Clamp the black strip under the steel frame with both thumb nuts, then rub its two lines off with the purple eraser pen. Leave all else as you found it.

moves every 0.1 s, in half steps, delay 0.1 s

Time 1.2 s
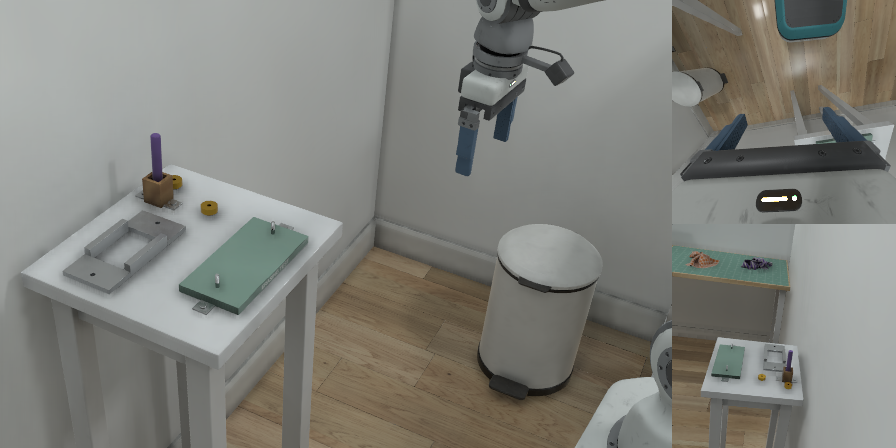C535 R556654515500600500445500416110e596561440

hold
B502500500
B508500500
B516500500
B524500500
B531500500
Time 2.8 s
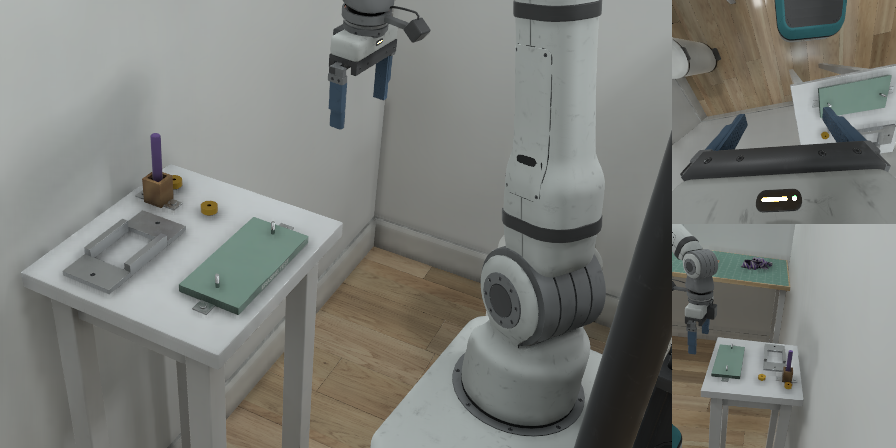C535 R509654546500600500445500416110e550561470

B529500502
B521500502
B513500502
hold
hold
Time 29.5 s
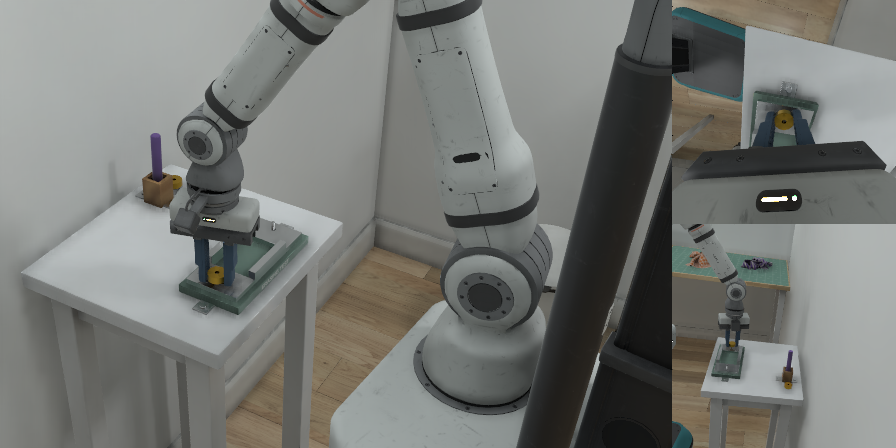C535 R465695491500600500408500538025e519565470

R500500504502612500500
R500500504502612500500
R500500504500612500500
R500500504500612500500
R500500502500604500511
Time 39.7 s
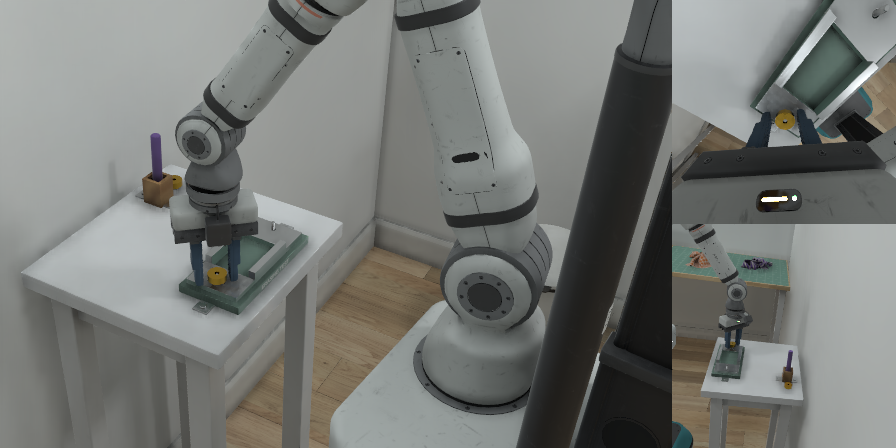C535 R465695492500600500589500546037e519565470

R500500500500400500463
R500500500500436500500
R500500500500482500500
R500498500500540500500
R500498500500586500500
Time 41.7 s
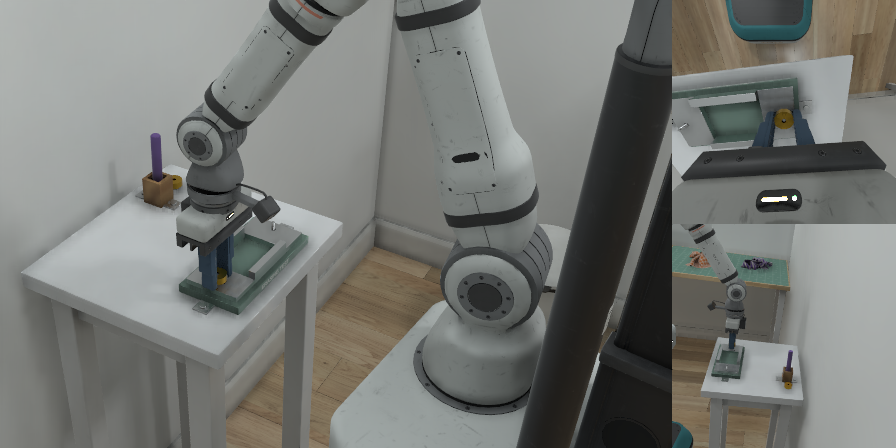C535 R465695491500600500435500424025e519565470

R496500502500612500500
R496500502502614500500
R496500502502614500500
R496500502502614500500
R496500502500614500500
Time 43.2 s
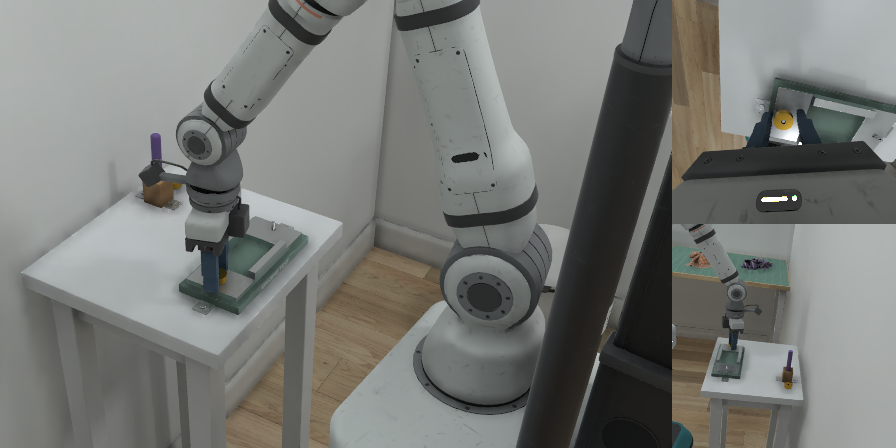C535 R465695492500600500516500599036e519565470

hold
R500500500502454500500
R502500500500408500500
R500500500500390500500
R500500500500390500500
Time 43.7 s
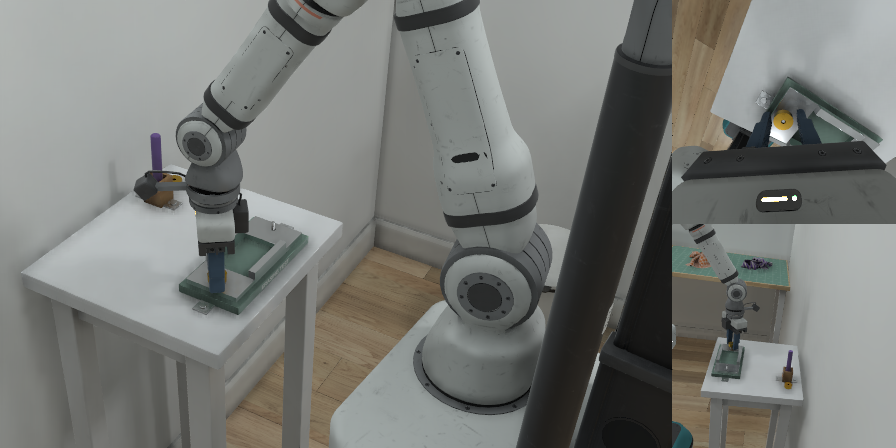C535 R465695492500600500463500593036e519565470

R500498500500388500500
R500498500500388500500
R500500500500388500500
R500500500500388500500
R500500500500390500500
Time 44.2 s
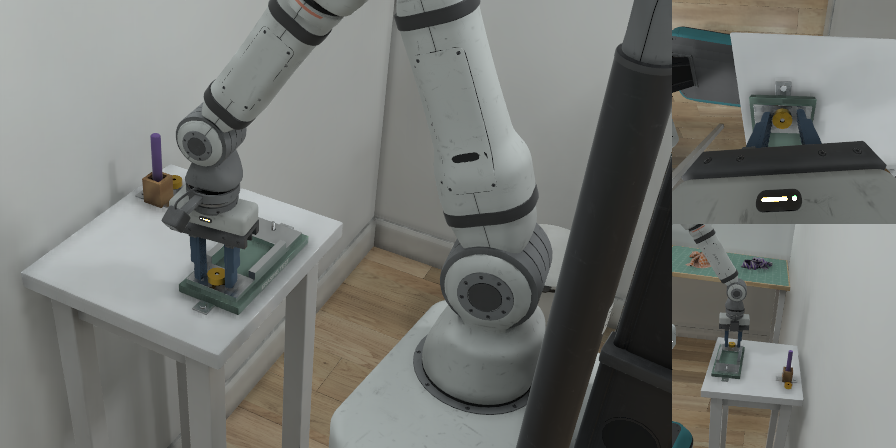C535 R465695492500600500401500514036e519565470

R500500500500390500500
R500500500500388500500
R500500500500388500500
R502500500500388500500
R502500500500388500500
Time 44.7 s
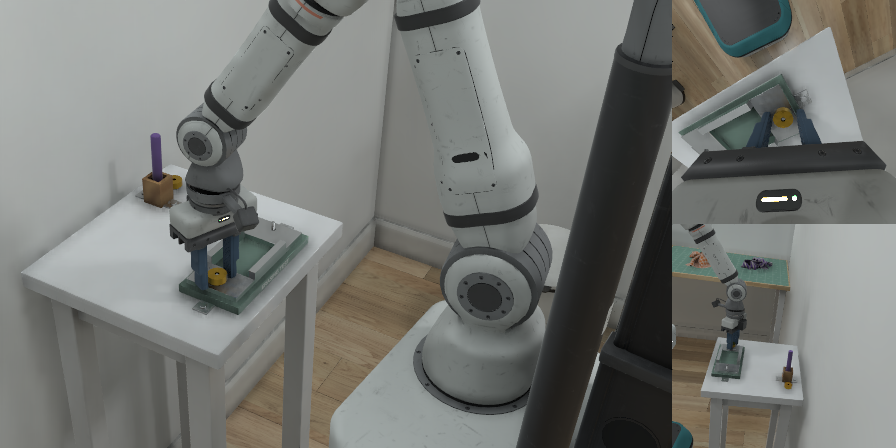C535 R465695492500600500438500421036e519565470

R500498500500390500500
R500498500500390500500
R500500500500388500500
R500500500500388500500
R500500500502388500500
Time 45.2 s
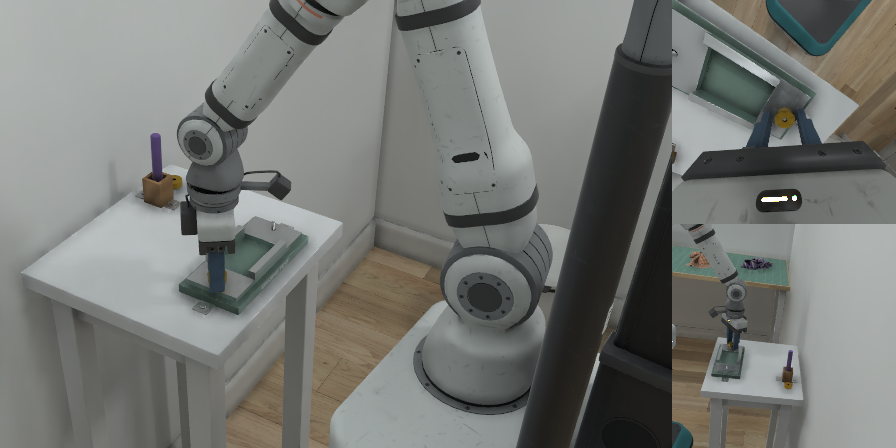C535 R465695492500600500537500407036e519565470

R500500500502388500500
R500500500500388500500
R500500500500390500500
R500500500500390500500
R500498500500388500500
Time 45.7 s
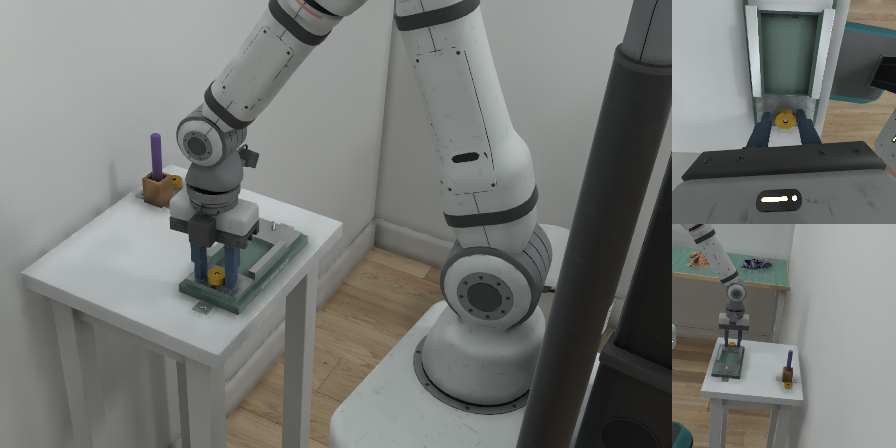C535 R465695492500600500599500486036e519565470

R500498500500388500500
R500500500500390500500
R500500500500392500500
R500500500500400500464
R500500500500436500500
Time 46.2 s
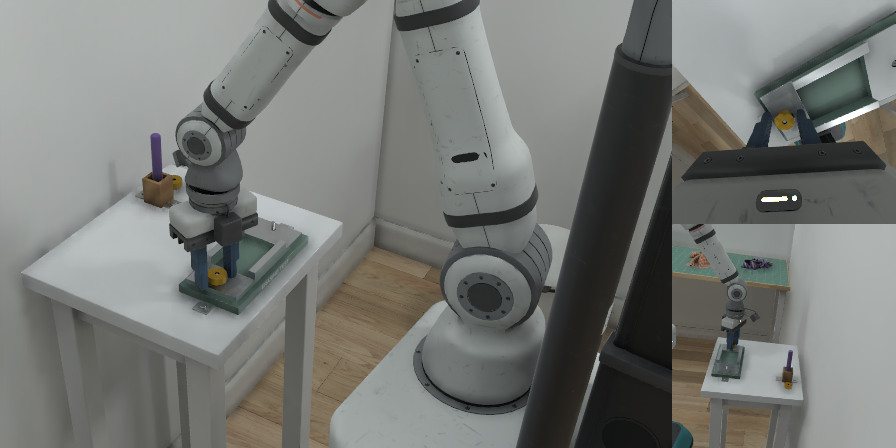C535 R465695492500600500565500576036e519565470

R500500500500480500500
R500500500500540500500
R500500500500588500500
R500500500500608500500
R498500498500612500500
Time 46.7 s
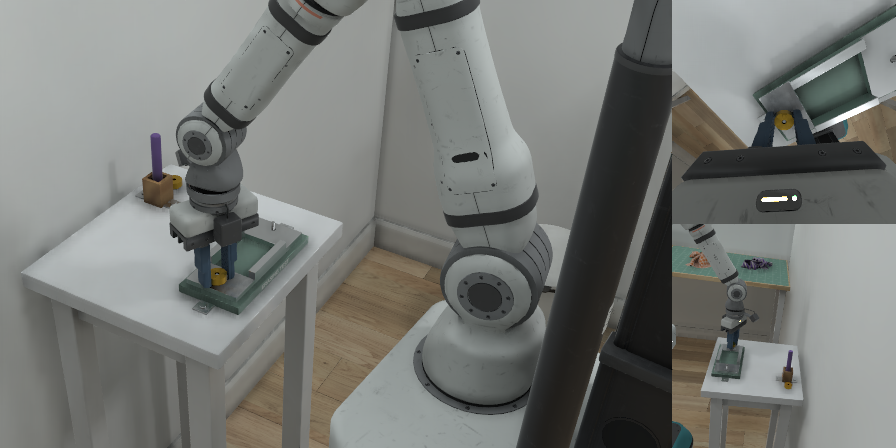C535 R465695492500600500590500543026e519565470

R498500498500612500500
R498500498500612500500
R496500498500612500500
R496500498500612500500
R496500498500612500500
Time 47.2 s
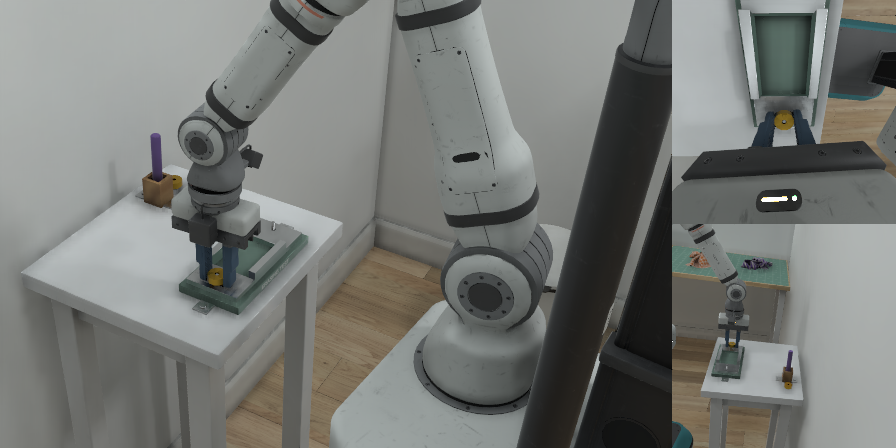C535 R465695492500600500582500443026e519565470

R494500500500612500500
R494500500500612500500
R496500502500612500500
R496500502500612500500
R496500502502612500500
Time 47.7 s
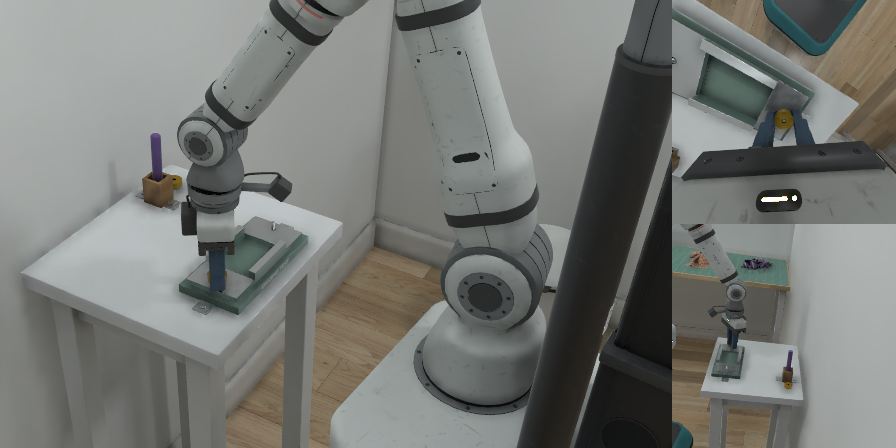C535 R465695491500600500492500400025e519565470

R496500502502612500500
R496500502500612500500
R496500502502612500500
R496500502502612500500
R496500502500614500500
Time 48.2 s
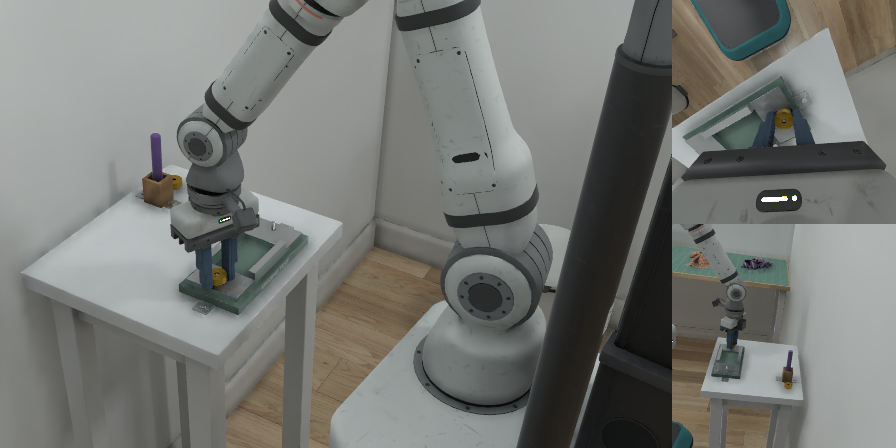C535 R465695491501600500410501456025e519565470

R496500502500616502500
R496500502502616502500
R496500502502616500500
R496500500500616500500
R496500502500616502500
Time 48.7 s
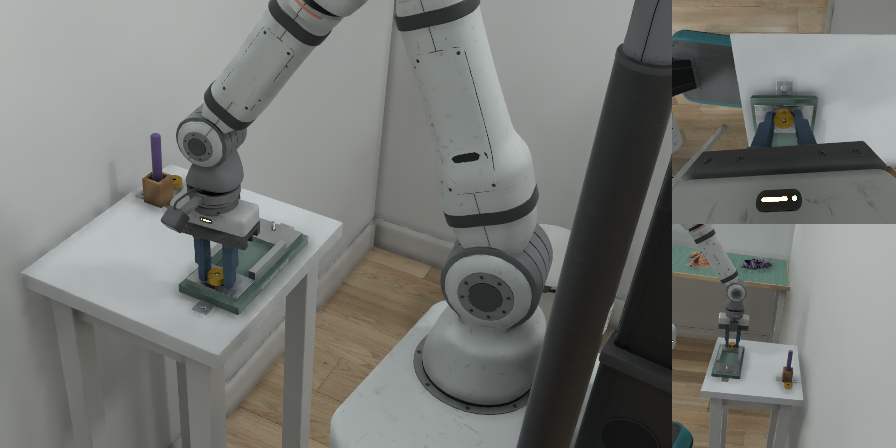C535 R465695491501600500417501556027e519565470

R496500502500616502500
R496500502500614502500
R496500502502616500500
R498500502502608500508
R498500502500568502500
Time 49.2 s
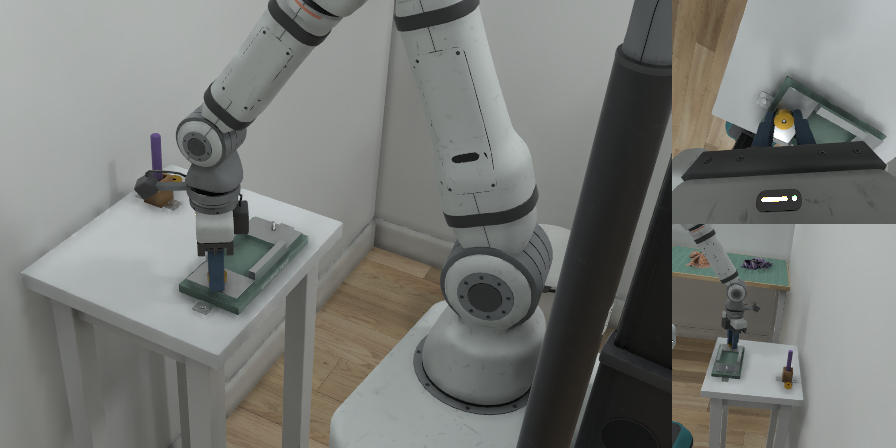C535 R465695491501600500505500600027e519565470

R500498502500526502500
hold
R500500500
hold
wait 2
R500488500
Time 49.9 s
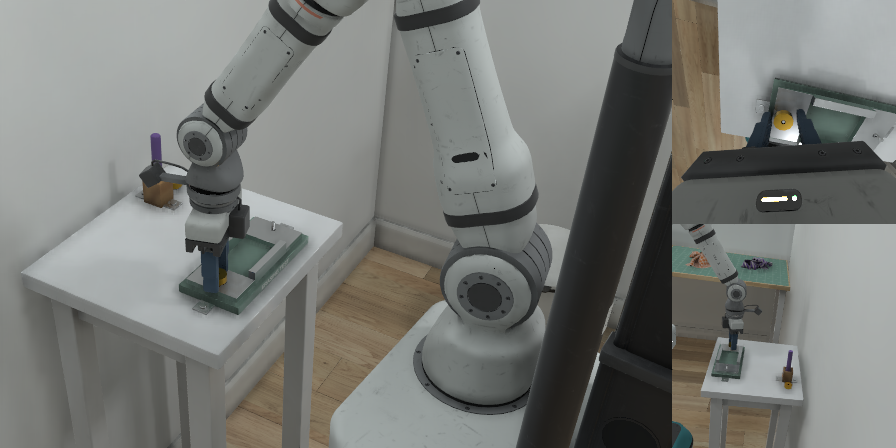C535 R465695492500600500516500599036e519565470

R500474502500498500500
R502460516498490500500
R501450534496480502500
R501444558494466506500
R500444576492454508500
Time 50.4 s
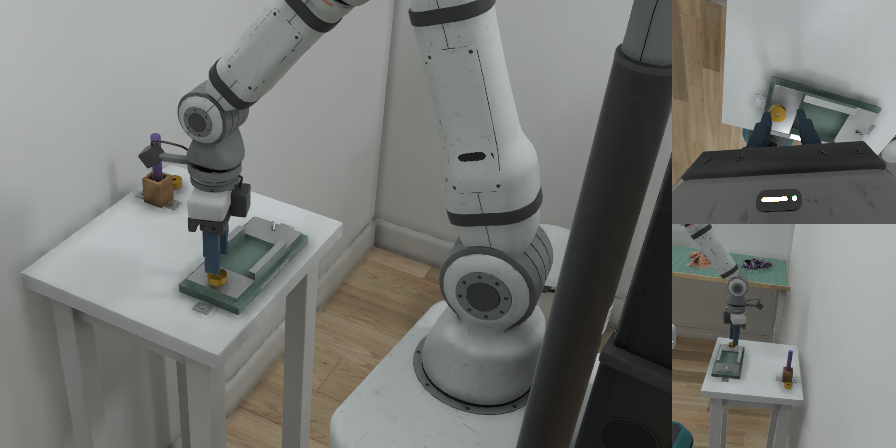C535 R465686497499600498505502600036e526563470

R498452586492450508500
R494460588494450508500
R486472586496452510500
R476486583496454510503
R466504583496458510500
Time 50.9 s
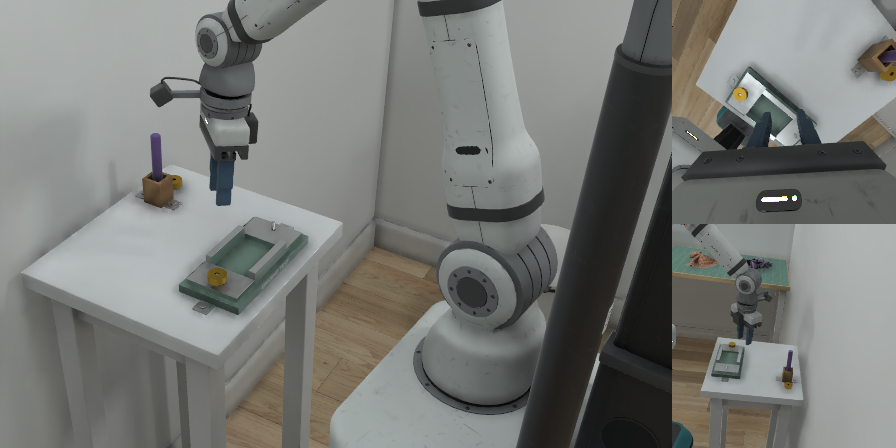C535 R463675520493599489461507592036e525565480

R458518585498462510503
R454528583498466510500
R450534583498468508500
R448536583498468510500
R448536581498468510503
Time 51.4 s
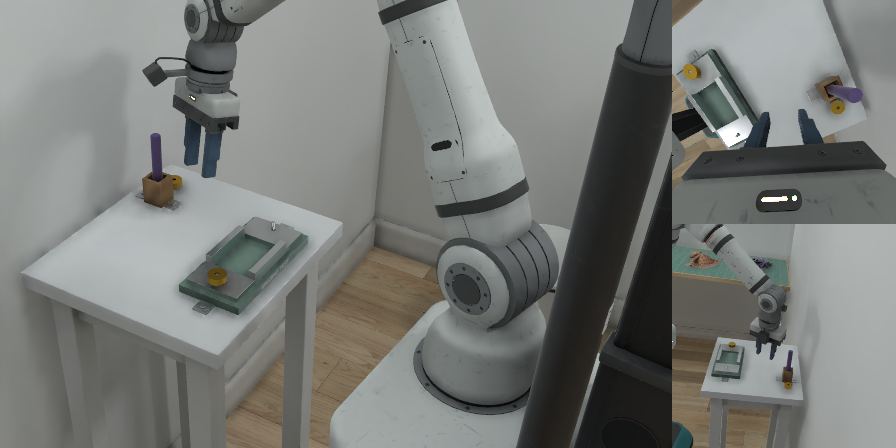C535 R451681543490598483432506573040e511577499

R454532573500470510500
R458526563500474510500
R471518545500482508500
R483512528500490504500
R492504512
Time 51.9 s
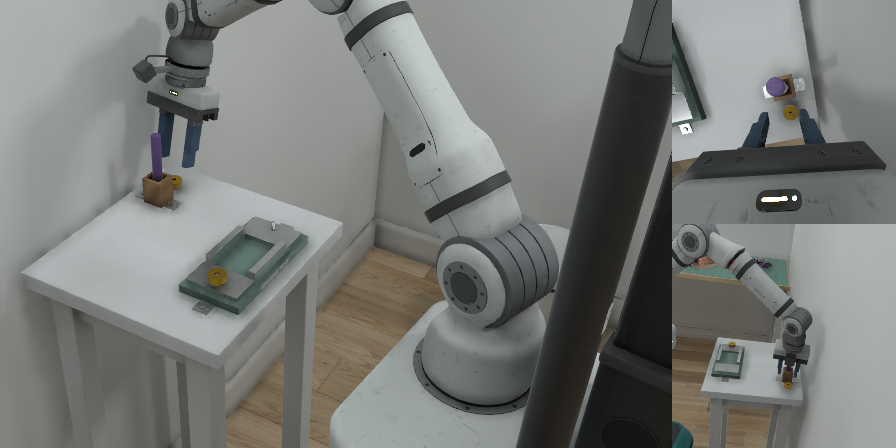C535 R440688559487597478417501555043e503590511

hold
hold
hold
hold
R502512500500508500500
R504528502500518500500
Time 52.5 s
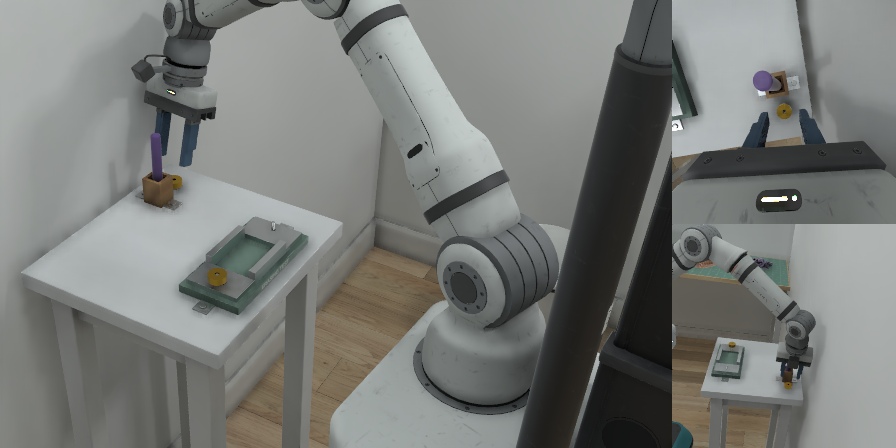C535 R439688560486597478417500555043e503591511

R504540502500524500500
R502544500500522500500
R498538498502514500500
R496528496
R496514496500500502500
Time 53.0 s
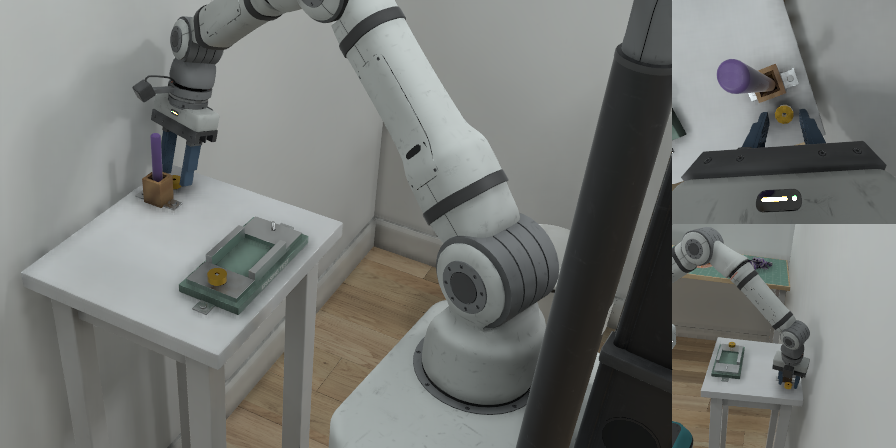C535 R439699560483597481427500568043e502593513

hold
R502500500
R502500500500500500460
R500500500500500500460
R500500500500500500460
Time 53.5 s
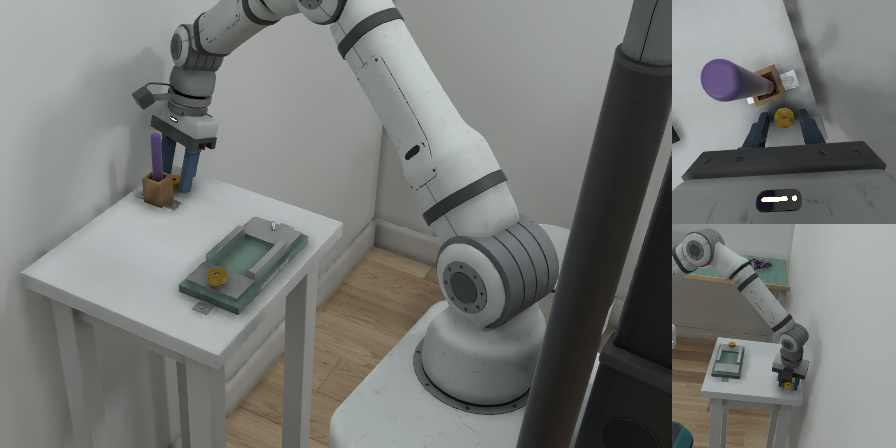C535 R439700560482597481427500568040e502593513

R500498498500500500465
hold
hold
R500500500
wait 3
R500486500
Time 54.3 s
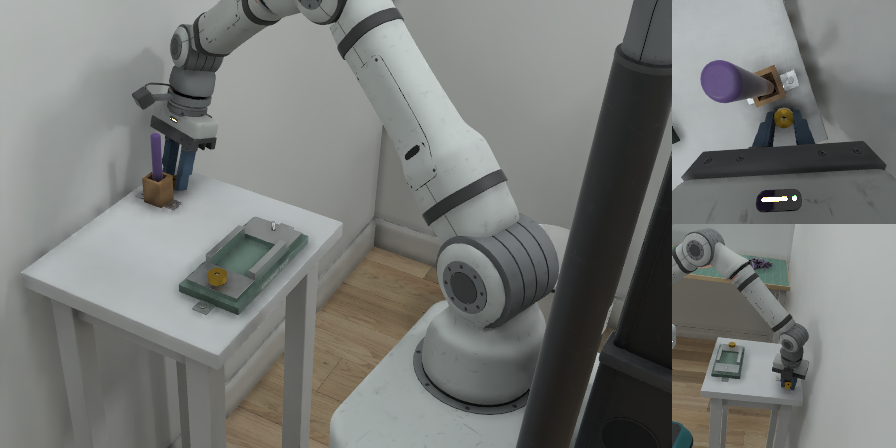C535 R439700560482597481427500568025e502593513

R500472500
R502454500500498500500
R506442498502490500500
R516452488510466504500
R529472477518440508500
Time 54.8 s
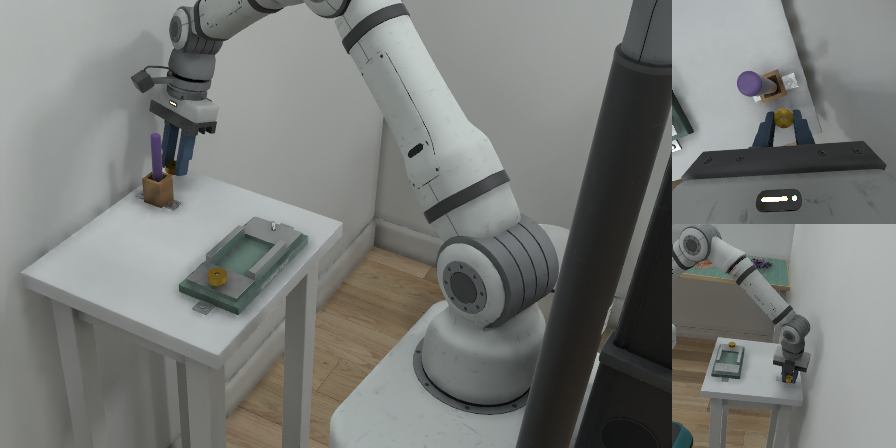C535 R440690559483597482422498563025e505587509

R539488469524418509500
R545496467526404509500
R547500465526400507500
R549500465526398507500
R547498465526398505500
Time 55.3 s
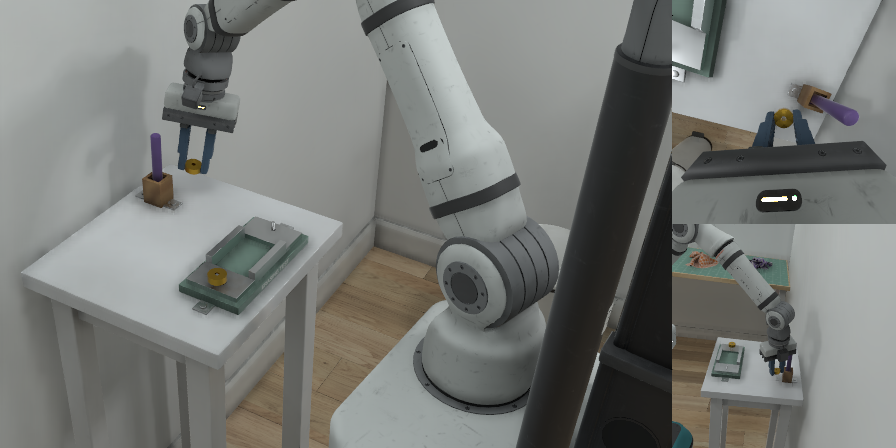C535 R451688551486599491402485484025e512577499

R547498465526398501500
R545500465524398497500
R543500465524396495500
R541498467522396495500
R539498469520398492500
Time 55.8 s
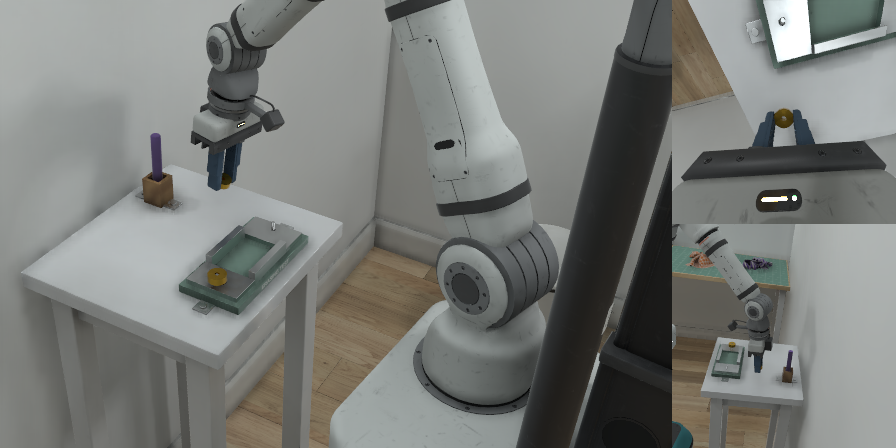C535 R463688541490599503460499408025e520569489

R537498471520398488500
R535500471520398486500
R533498471520398484500
R533498473518398482500
R531500473518398480500
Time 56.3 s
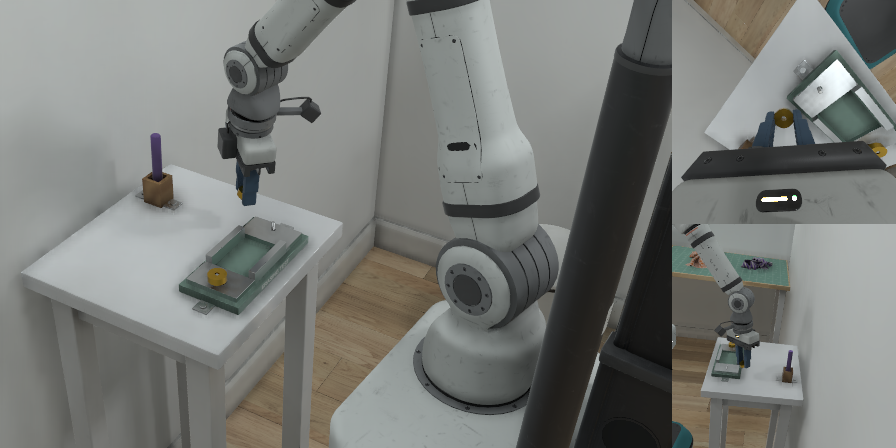C535 R473688533494599514553515416025e526565480

R531500473517400478500
R531498473515402476500
R529498475515410476500
R522500481512428480500
R514502486508450484500
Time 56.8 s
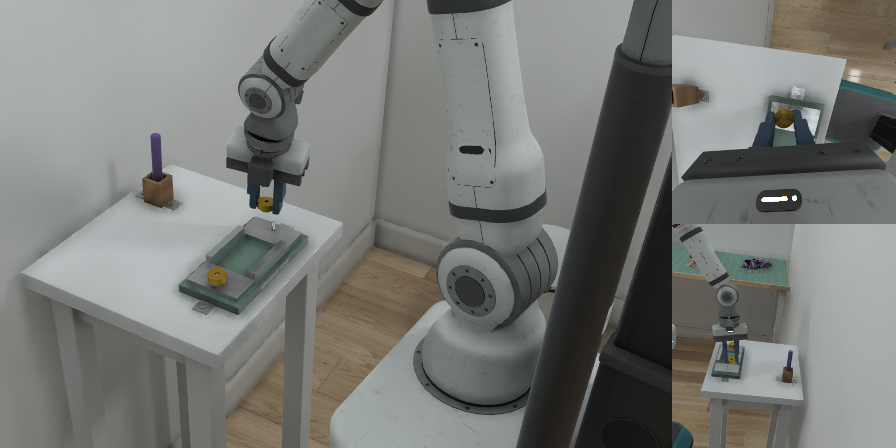C535 R481688526497597525600505492025e531562473

R508506494502472492500
R504510498500490496500
R502514498
R500514498500500500500
R500510500
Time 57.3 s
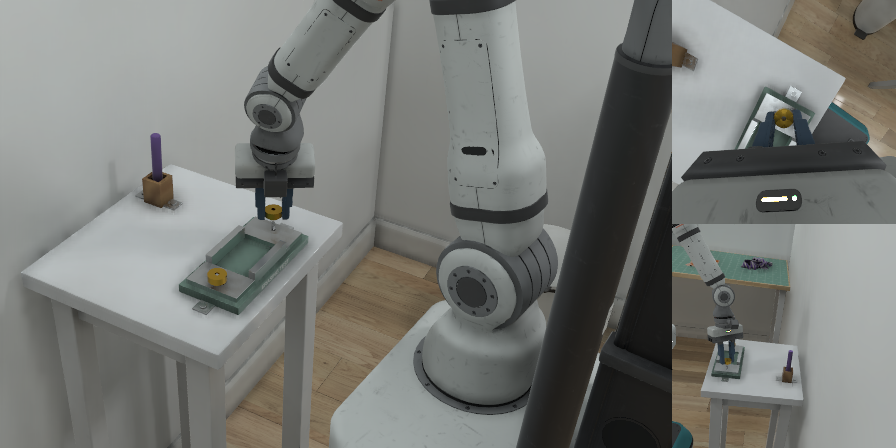C535 R483690525498596526600499510025e530562474

R500508502
hold
R500502500
hold
hold
